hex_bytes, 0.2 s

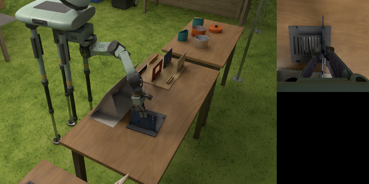R 69 1065 1190, 28 96 -10, -39 1 -92, 3. Base. Camera 1183, 2 60 80, 100 -3 0

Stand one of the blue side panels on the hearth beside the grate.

7FC7F680D800800800DE1800800800
